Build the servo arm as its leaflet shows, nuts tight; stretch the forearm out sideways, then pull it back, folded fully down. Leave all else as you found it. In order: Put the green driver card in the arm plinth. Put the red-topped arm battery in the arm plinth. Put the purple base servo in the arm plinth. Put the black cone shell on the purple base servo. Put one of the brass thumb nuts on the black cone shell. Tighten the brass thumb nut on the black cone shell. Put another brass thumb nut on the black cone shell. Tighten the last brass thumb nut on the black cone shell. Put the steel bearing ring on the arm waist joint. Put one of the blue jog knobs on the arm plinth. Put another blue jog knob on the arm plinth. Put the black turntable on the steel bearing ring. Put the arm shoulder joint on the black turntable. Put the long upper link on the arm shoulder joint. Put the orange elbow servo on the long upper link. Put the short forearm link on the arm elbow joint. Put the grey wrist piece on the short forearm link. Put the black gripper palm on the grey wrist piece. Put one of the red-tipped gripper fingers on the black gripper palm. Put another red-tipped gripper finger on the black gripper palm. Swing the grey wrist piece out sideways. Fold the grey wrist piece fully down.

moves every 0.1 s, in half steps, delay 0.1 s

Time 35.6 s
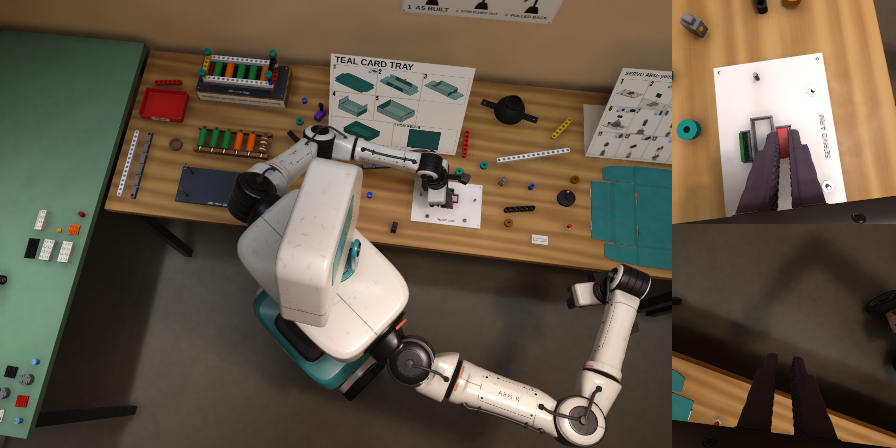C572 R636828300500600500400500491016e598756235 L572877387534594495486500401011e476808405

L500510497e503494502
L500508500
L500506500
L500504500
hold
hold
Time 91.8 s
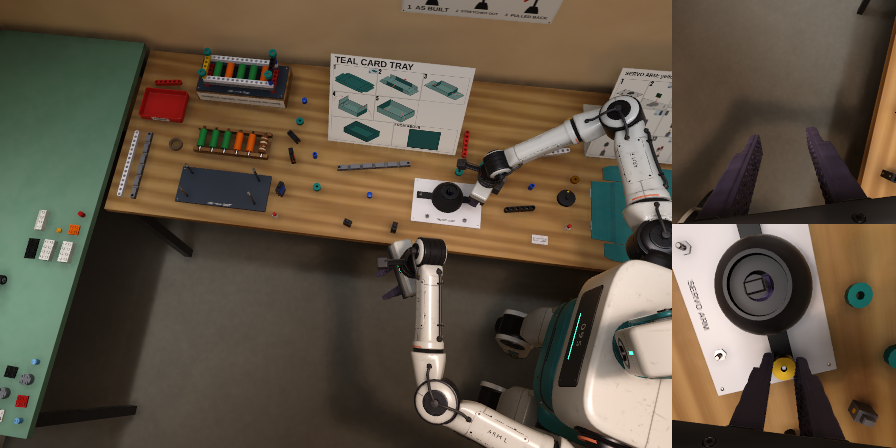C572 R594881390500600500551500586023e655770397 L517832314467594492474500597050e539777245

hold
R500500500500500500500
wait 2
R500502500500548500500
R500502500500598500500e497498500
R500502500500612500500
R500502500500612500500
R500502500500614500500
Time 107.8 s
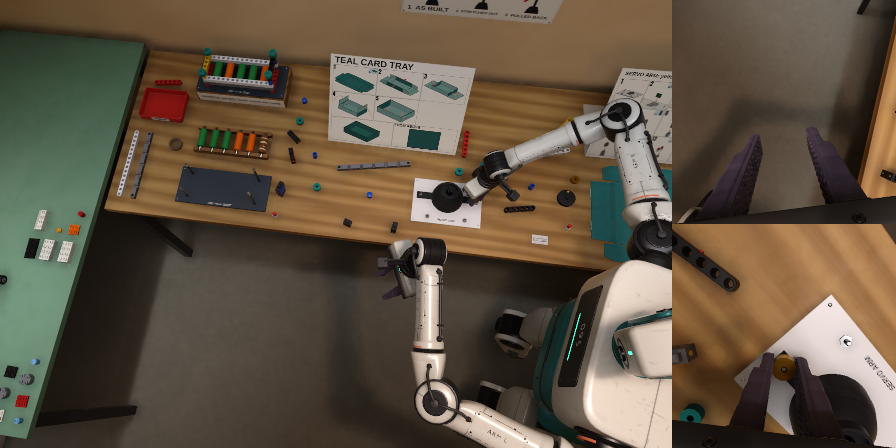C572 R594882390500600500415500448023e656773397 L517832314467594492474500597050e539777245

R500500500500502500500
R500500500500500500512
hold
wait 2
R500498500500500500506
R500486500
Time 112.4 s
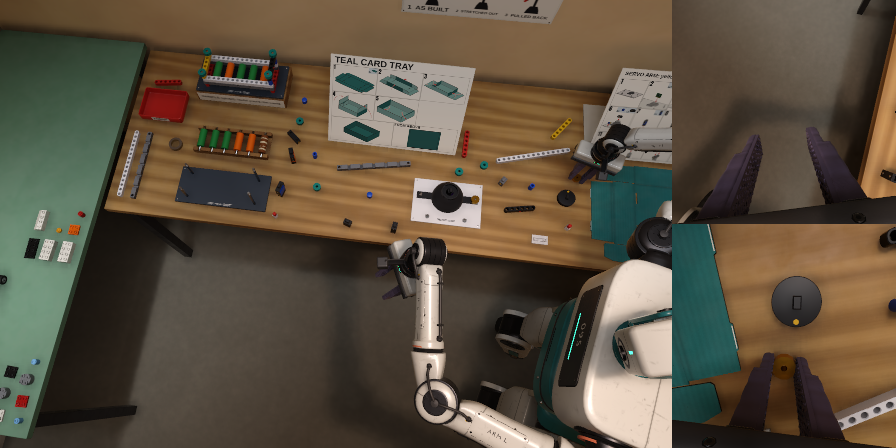C572 R673878406500600500410500544023e712757372 L517831314467594491474500597050e539777245

R459438495500462500500e504486491
R433452494500438500500e489494512
R413468491498420499500e471504533
R401474493498408499500e461512544
R397478489500404500500e454518546
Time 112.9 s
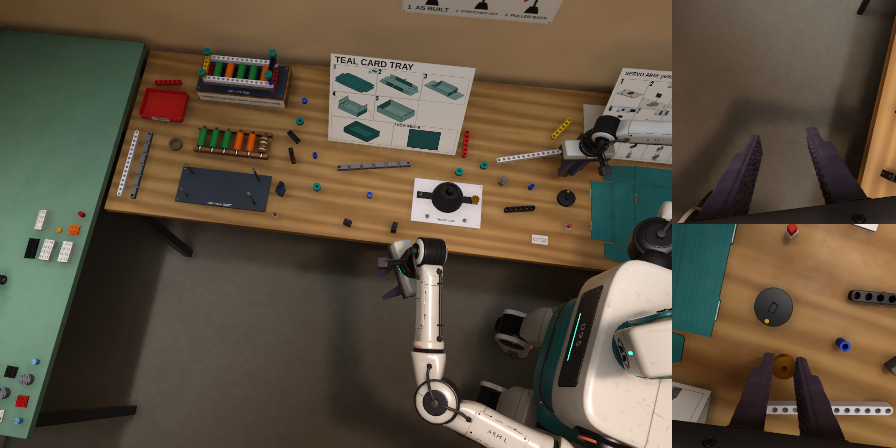C572 R654864404501600500402501482023e709755375 L517832314467594491474500597050e539777245

R397478489500404500500e453520545
R397478489499404502500
R395476491499404502500
R398478491500404500500
R399480489500404500500
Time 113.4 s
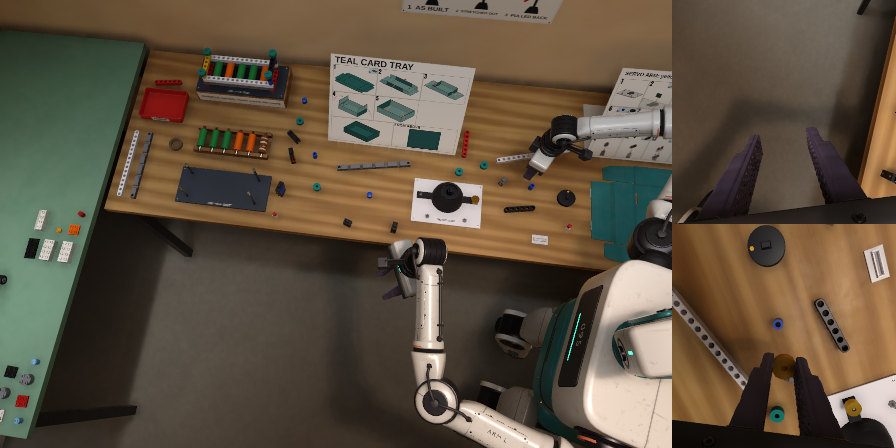C572 R628858402501600500448500415023e696760385 L517832314467594491474500597050e539777245

R398486491499404502500
R397494489499402502500
R397502489502402501500
R398508491502404501500
R398510491500404500500e401520515
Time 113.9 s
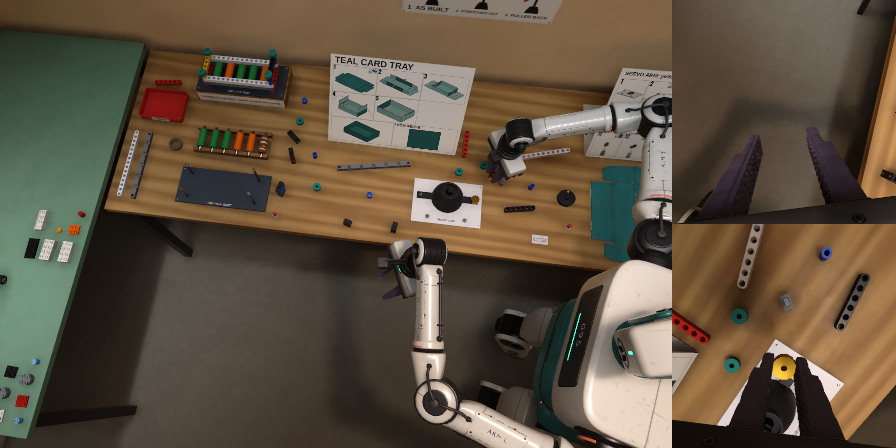C572 R599856399500600500538500408023e674767395 L517832314467594491474500597050e539777245

R398510491500404500500e398514508
R395508491502402501500e401514500
R398510491502402501500e401514493
R398510491500404500500
R401512490499406502500
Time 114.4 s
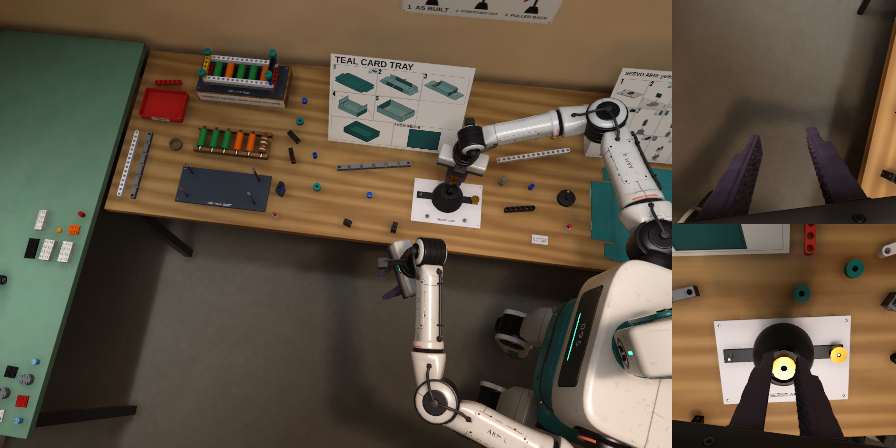C572 R568860397501600500599499485023e639772396 L517832314467594491474500597050e539777245

R413522491500418503500
R433536494502434501500
R460554498502458501500
R483566500502482501500
R497556500
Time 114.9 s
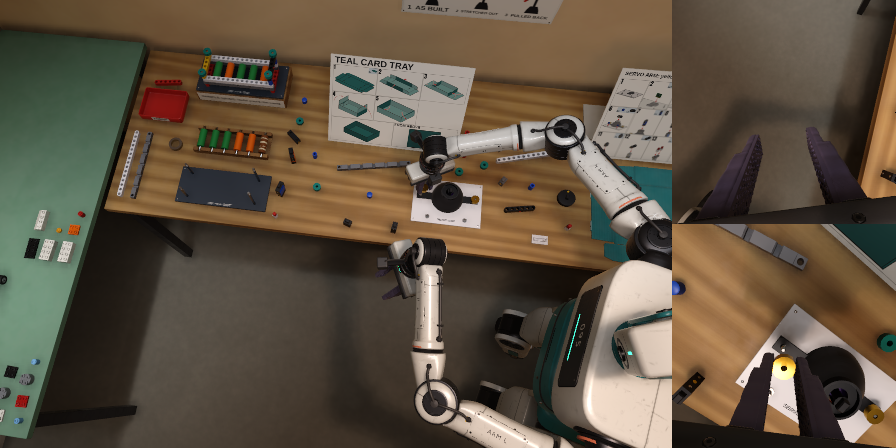C572 R552870395501600500593499536023e623778390 L517832314467594492474500597050e539777245

R499536502
R500516503
hold
R501500498
R501500498500498500500
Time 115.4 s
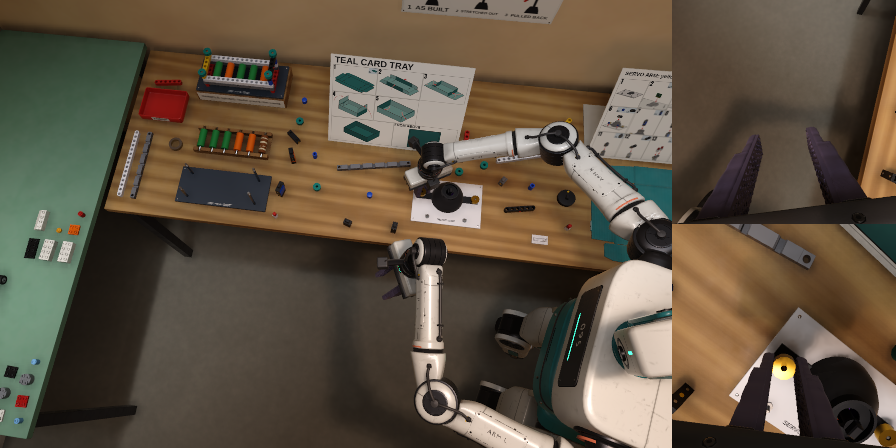C572 R552876395501600501593499536023e621782388 L517832314467594492474500597050e539777245

R500500500
hold
hold
R499500502
R500500503
hold
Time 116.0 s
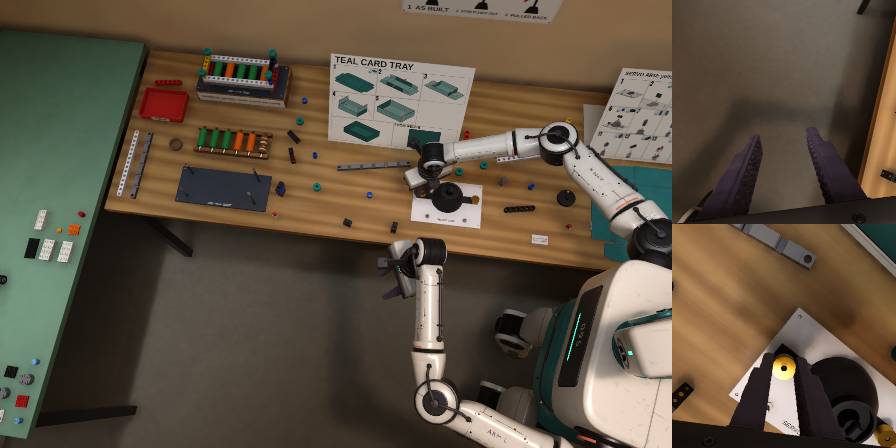C572 R552876396501600501593499537023e621782388 L517832314467594492474500597050e539777245

hold
R499506502
R499510502
R500512500
R500512500
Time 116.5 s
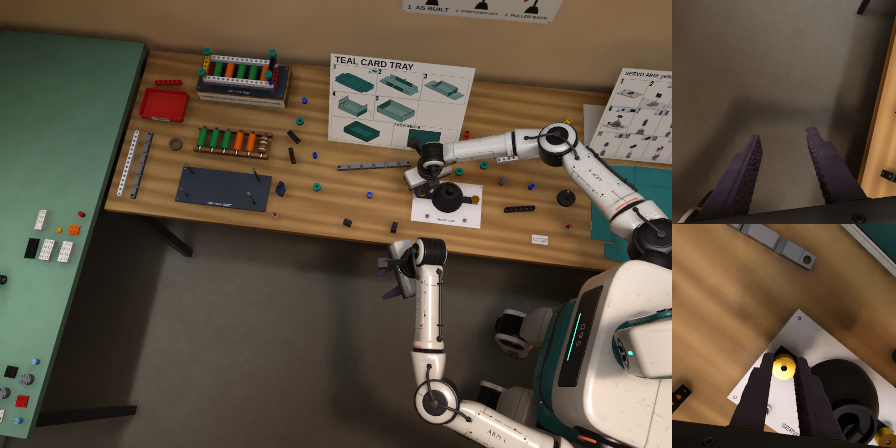C572 R552878396501600501593499537023e621782387 L517832314467594492474500597050e539777245

R500510500
R500506500
R500504500
R500502500
hold
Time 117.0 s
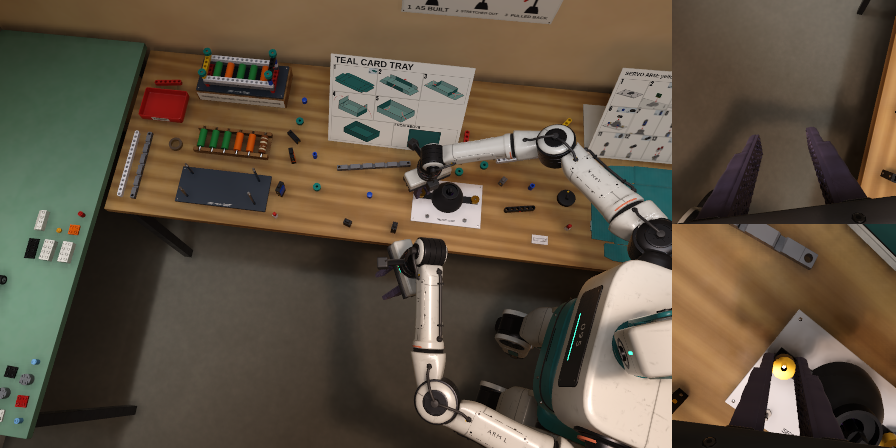C572 R552880396500600501593499537023e620784387 L517832313467594492474500597050e539777245

hold
R500502500500544500500
R500502500500590500500
R500502500500604500500
R500502500502604501500
R500502500502604501500
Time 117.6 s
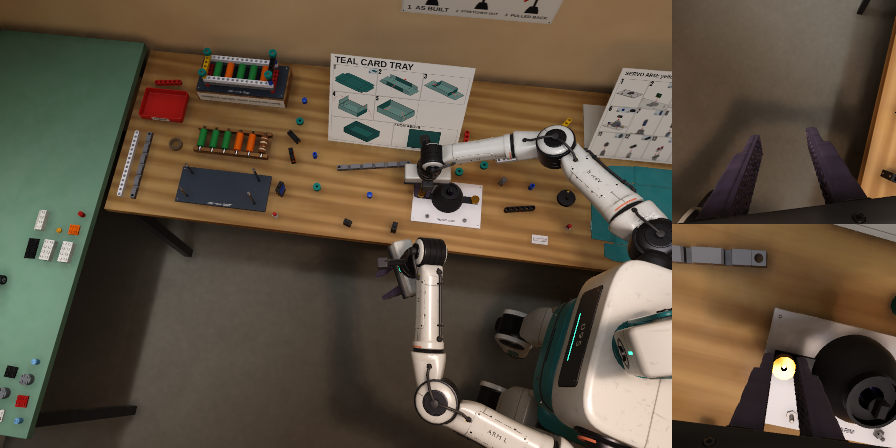C572 R552880396501600500597499474023e621784387 L517832314467594492474500597050e539777245

R500502500502604501500
R500502500502604501500
R500502500500604503500e500496503
R500502500502604501500
R500502500502604501500
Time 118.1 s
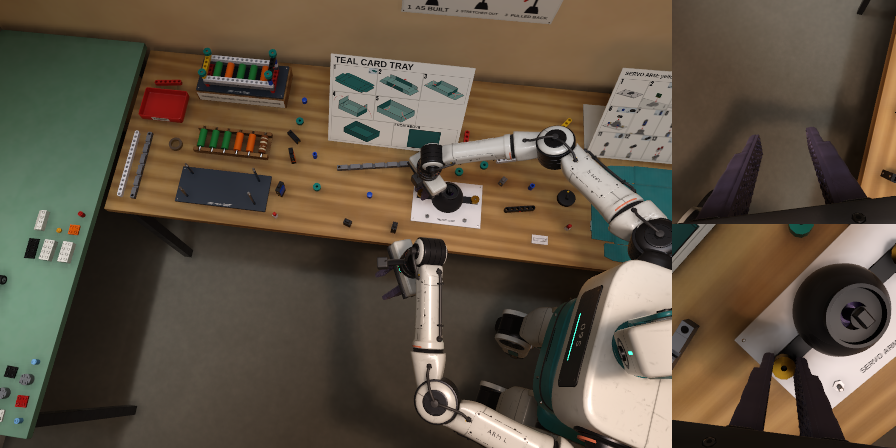C572 R552880396501600500540500408023e621784387 L517832314467594492474500597050e539777245

R500502500502602501500
R500502500502602501500
R500502500502604501500
R500502500502604501500
R500502500502604501500
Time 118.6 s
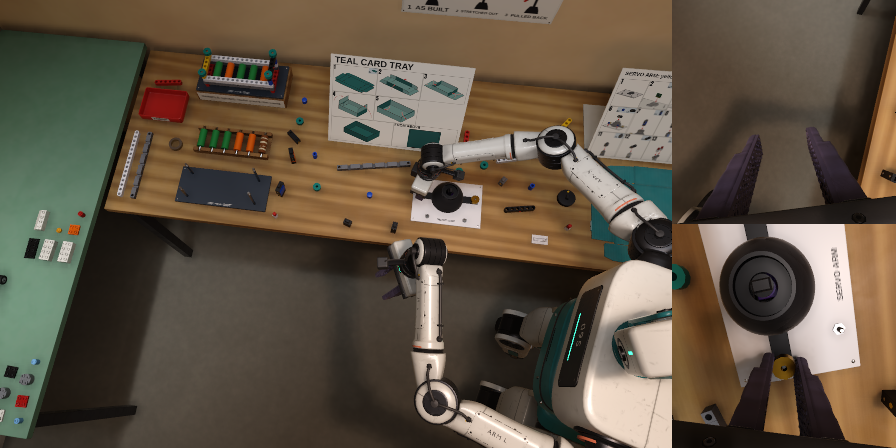C572 R552880396500600500436500423023e621785387 L517832314467594492474500597050e539777245

R500502500502604501500
R500504500502604501500
R500504500500604500500
R500504500500604500500
R500504500501604498500
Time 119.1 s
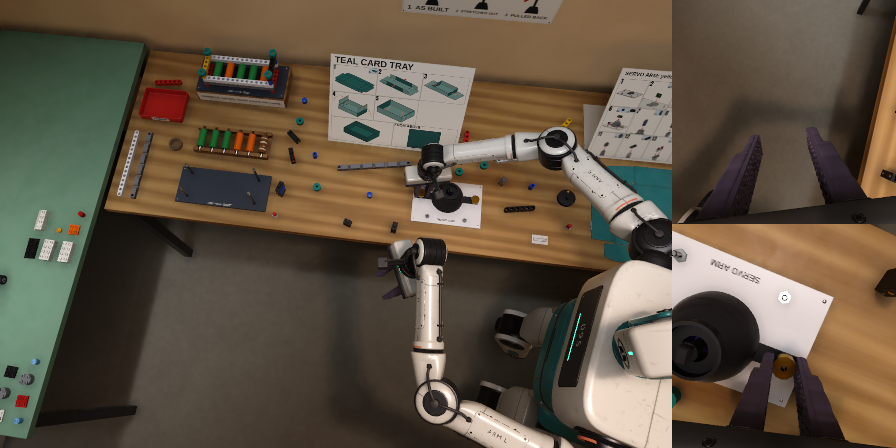C572 R552880396500600500400500502023e622786387 L517832313467594492474500597050e539777245

R500504500500604500500e496498499
R500504500502596501510
R500504500500560500509
R500504500500520500500
hold
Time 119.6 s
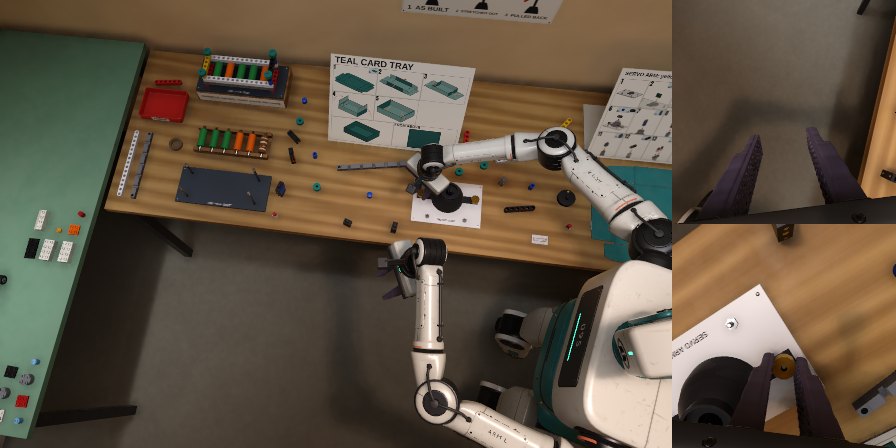C572 R552880396500600500437500578027e621786387 L517832313467594492474500597050e539777245

R499500502500492500500
R499498502500452500500
R500498500500408500500
R500500500500390500500
R499500502498386499500
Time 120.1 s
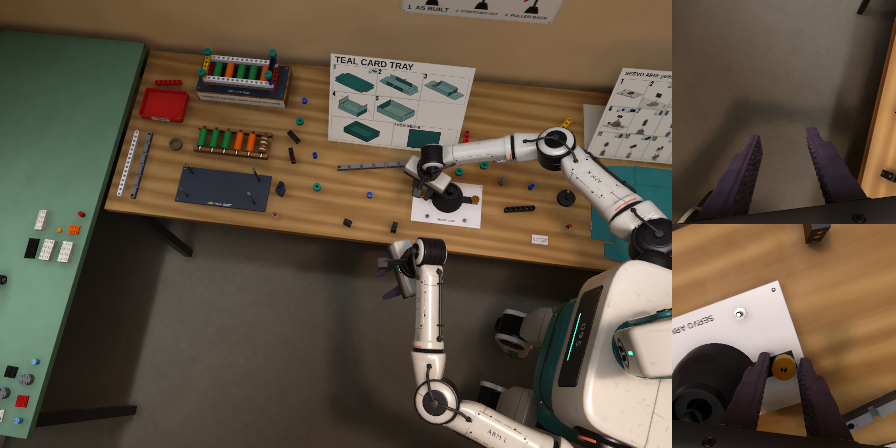C572 R552880396501600501413500550032e621786387 L517832314467594492474500597050e539777245

R500500500498386499500
R500500500500386500500
R500500500500386500500
R500500500500386500500
R500500500498386499500
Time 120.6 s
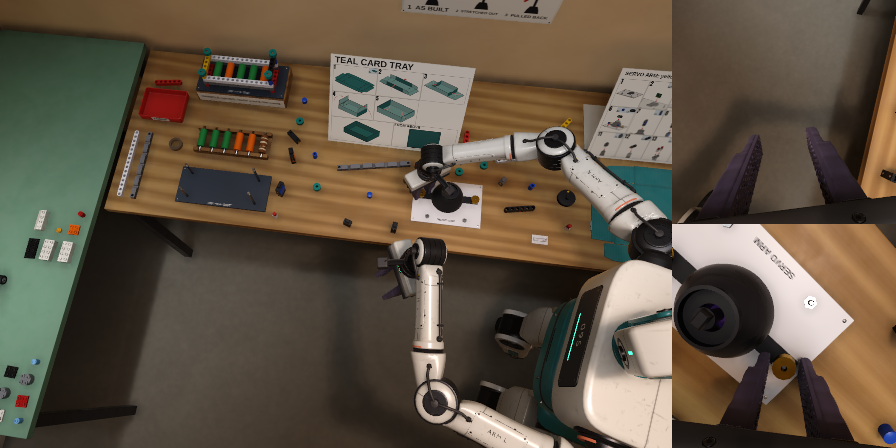C572 R552880396501600501416501446032e621785387 L517832314467594492474500597050e539777245

R500500500498388499500
R500500500500388500500
R500500500500386500500
R500500500498386499500
R500500500498386499500
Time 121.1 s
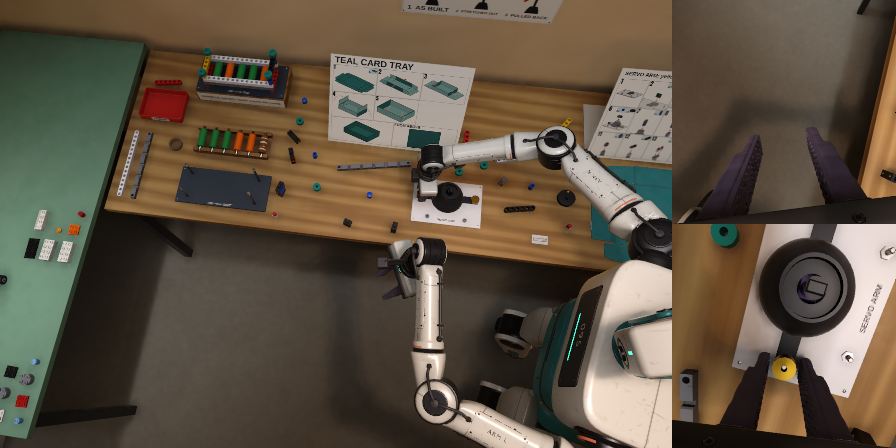C572 R552880396501600501520501402032e621785387 L517832314467594492474500597050e539777245

R500500500500386500500
R500500500500386500500
R500500500498386499500e496492499
R500500500498388499500
R500500500498388499500
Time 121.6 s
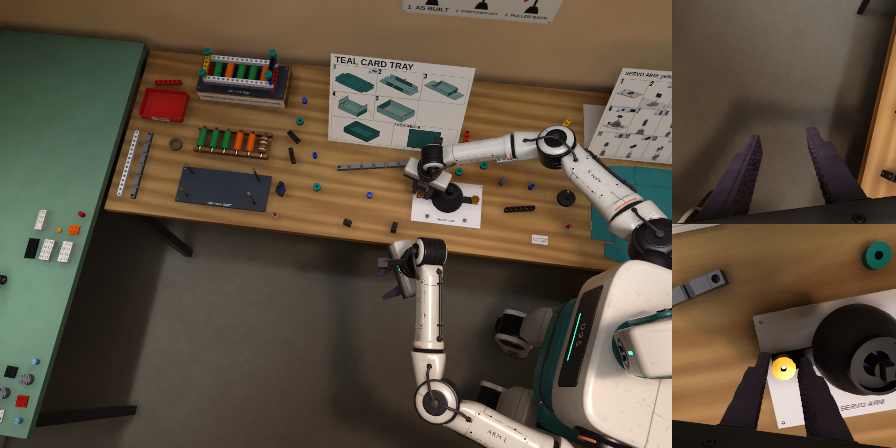C572 R552880396500600501593500463032e621784387 L517832314467594492474500597050e539777245

R500500500500386500500
R500500500500386500500
R500500500501394498482
R500500500501434498500
R500500500500478500500
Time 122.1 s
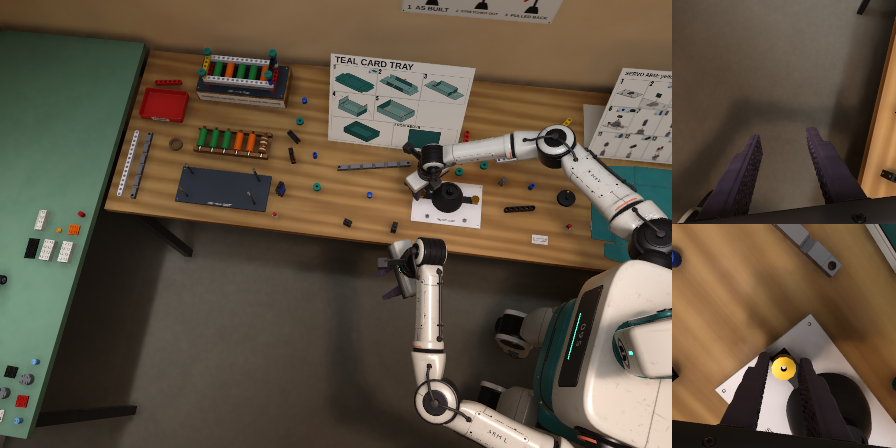C572 R552880396500600501577499564032e620784387 L517832314467594491474500597050e539777245

hold
hold
hold
hold
R500500500500548500500
R500500500500596500500
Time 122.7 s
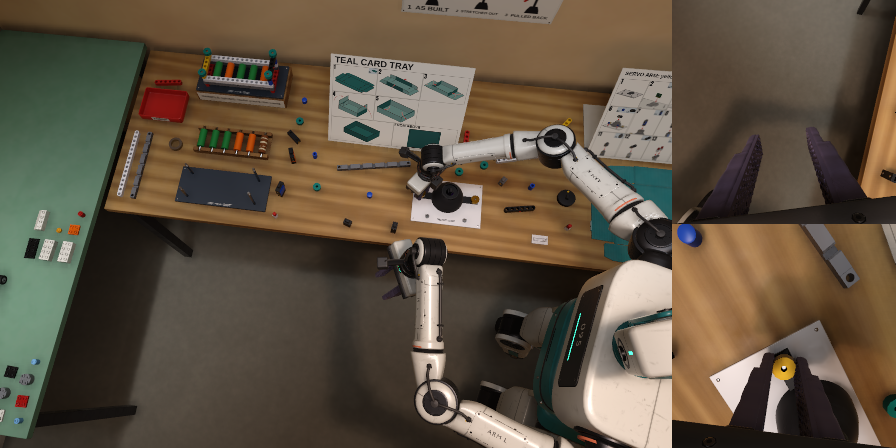C572 R552880396500600501570499571023e620784387 L517832314467594492474500597050e539777245

R500500500500612500500
R500500500500614500500
R500500500502614501500
R500500500502614501500
R500500500502614501500e499496502
